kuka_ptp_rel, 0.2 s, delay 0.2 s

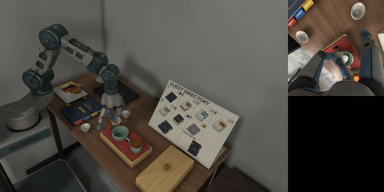R joints -33 88 23 102 1 54 21, 426 -237 913, 0 -3 -100, 23 -97 3, 0, tips 0 -7 156, 101 0 155, 0 7 157, -100 0 155. Torso joints 569. Base. Camera -27 -922 1651, 57 58 -59, 75 -66 7

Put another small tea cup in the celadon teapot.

PTP_REL {A1 3.79, A2 -1.98, A3 2.55, A4 -3.03, A5 -2.31, A6 2.30, A7 3.14}
SET_index({index_x -1.5, index_y 0.0, index_z 0.3})
SET_ring({ring_x 1.2, ring_y 0.0, ring_z 0.9})
